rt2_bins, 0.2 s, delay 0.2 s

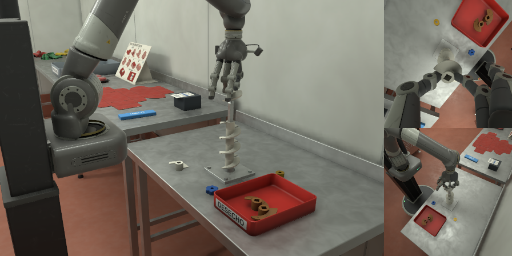R 590 30 321, -4 -3 -100, -86 -50 5, 25, tips 0 -26 176, 30 95 177, 0 22 178, -30 94 176. Camera -141 -956 610, 47 82 -33, 86 -50 -1

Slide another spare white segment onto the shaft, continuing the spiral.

0 128 128 105 128 128 128 238 128 128 128 128 128 128 128 128 128 128 128 128
